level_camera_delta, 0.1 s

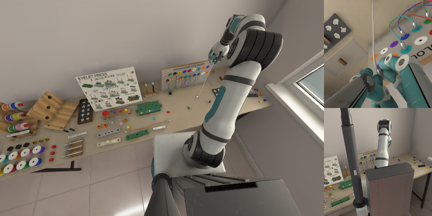R 379 535 683, -3 100 9, -25 -9 96, 25, tips 0 28 100, 15 -5 146, 11 13 146, -10 13 147, -15 -5 147. Base. Camera 837, 0 88 48, 100 0 0

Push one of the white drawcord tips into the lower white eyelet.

R503503514501498500485t500500500i500500500m488499496r512499496l499499500 B500500500
